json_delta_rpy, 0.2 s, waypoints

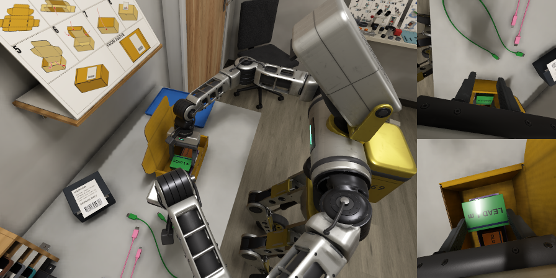R 496 22 70, -1 26 -96, 100 1 -1, 74. L 438 254 178, 17 -20 -96, 98 1 17, 41. Base. Camera 301 491 770, 14 -64 -75, -96 -26 5

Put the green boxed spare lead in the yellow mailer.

{"right": {"position": {"x": 0.0, "y": 0.0, "z": -26.0}, "rotation": {"roll": 0.1, "pitch": -0.2, "yaw": -0.1}, "grip": 0.59}, "left": {"position": {"x": -0.1, "y": 0.2, "z": 0.0}}}
